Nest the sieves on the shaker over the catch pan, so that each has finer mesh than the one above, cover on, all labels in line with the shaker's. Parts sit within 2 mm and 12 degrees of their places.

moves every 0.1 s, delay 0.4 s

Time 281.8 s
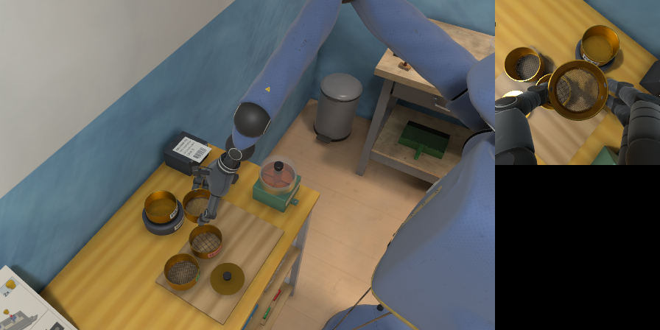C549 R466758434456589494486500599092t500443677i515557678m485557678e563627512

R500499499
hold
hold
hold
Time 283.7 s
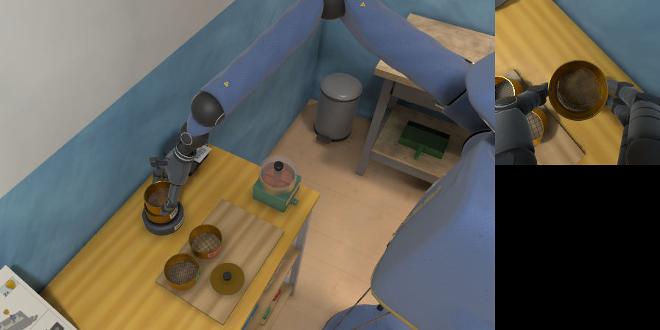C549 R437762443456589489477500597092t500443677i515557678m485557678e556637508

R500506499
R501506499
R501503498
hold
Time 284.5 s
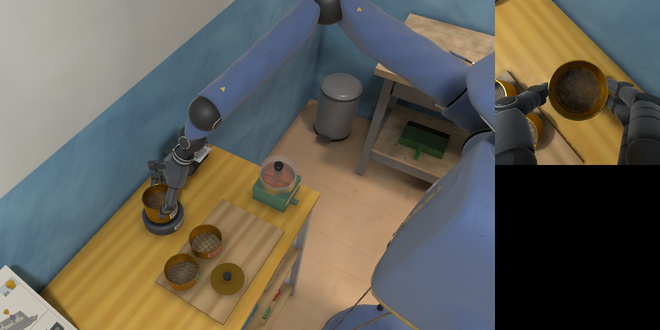C549 R436766443456589490477500597092t500443677i515558678m485557678e554640508

Rt500498500i500502500m500502500
Rt500498500i500503500m500503500
Rt500497500i500504500m500504500
Rt500491500i500508500m500508500
Rt500492500i500506500m500506500
Rt500495500
hold
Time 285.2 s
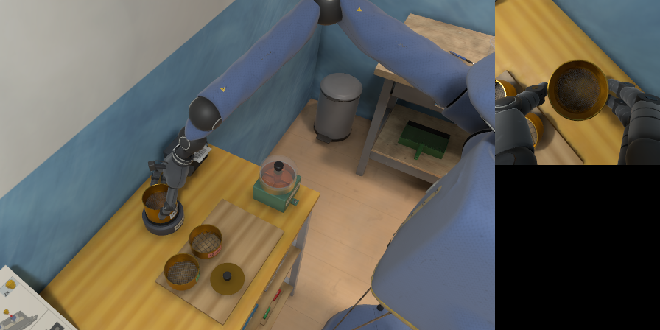C549 R436766444456589490477500597098t500439677i515560678m485560678e554640508

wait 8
R501480498
R502463495
R508460481500498500500e506475493
R513468466500496500500e502478488
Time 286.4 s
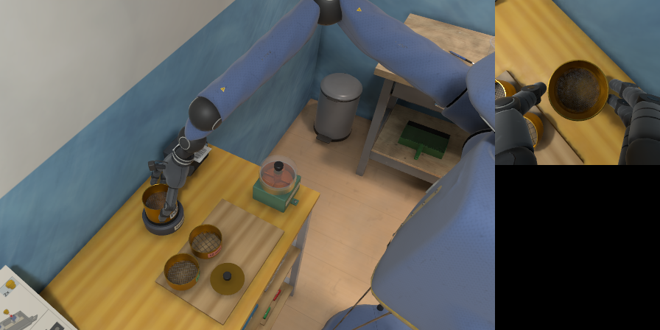C549 R436766444456589490477500597112t500432677i515566678m485566678e554640508

R516482456500494501500
R518498451500494501500
R517510451500494501500
R517519454500493500500
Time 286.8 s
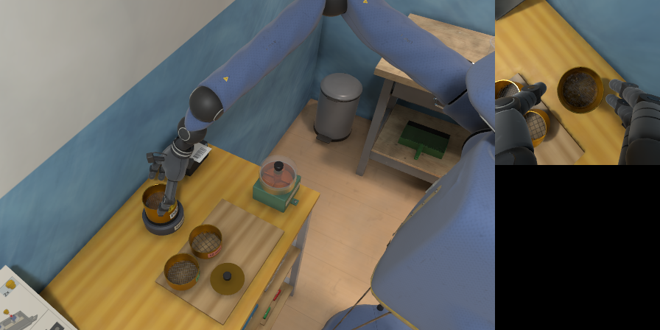C549 R437754440455589489476500597112t500432677i515567678m485566678e557632507

R516528457499494500500
R514532462499495501500
R512531470499495501500
R509526480
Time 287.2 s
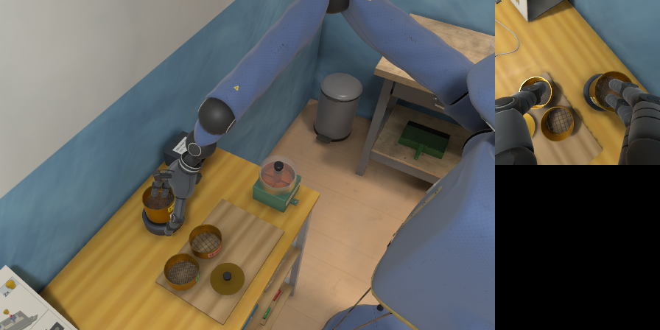C549 R445751420455588485468499595112t500432677i515567678m485566678e554628501

R505514489500499500500
R502503496500499500500
hold
hold
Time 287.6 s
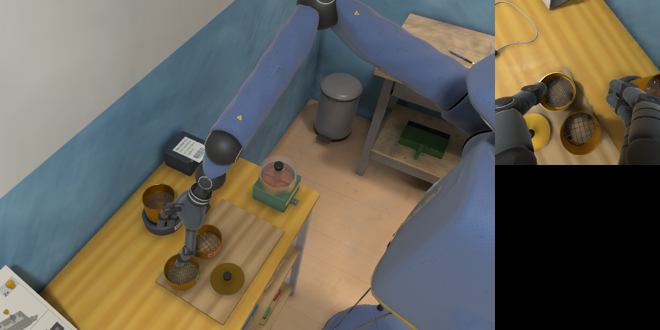C549 R451765403456588481460500592112t500432677i515567678m485566678e547637495

R506506487501499498500
R512514476502498496500
R510522478502498496500e486510479
R505526487502498497500
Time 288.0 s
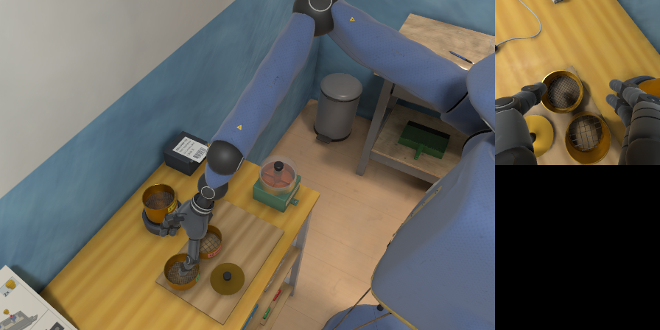C549 R452769401456588480459500591112t500432677i515567678m485566678e546639494

R503522494
R502515499t500507500i500496500m500496500
R502508500t500508500i500495500m500495500
R501503499i500495500m500495500
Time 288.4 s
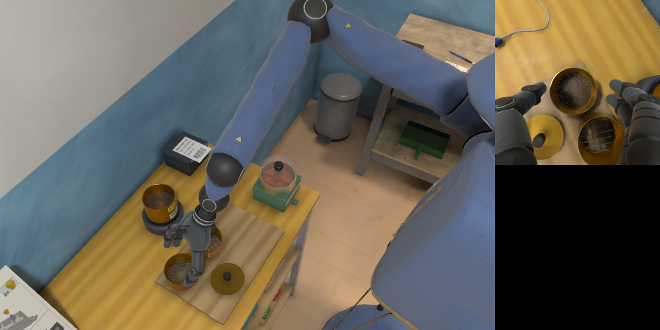C549 R455775394461590481457500590112t500432677i515567678m485566678e542641488

R501500499t500502500i500495500m500495500
Ri500495500m500495500
Ri500495500m500495500
Rt500502500i500495500m500501500
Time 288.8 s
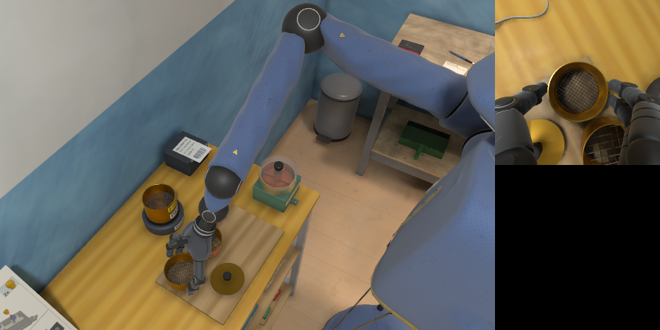C549 R456783392462591481456500590104t500437677i515564678m485563678e539646485

Rt500503500i500495500m500501500
Rt500504500m500496500
Rt500516500i500488500m500486500
Rt500527498i500479499m500477499
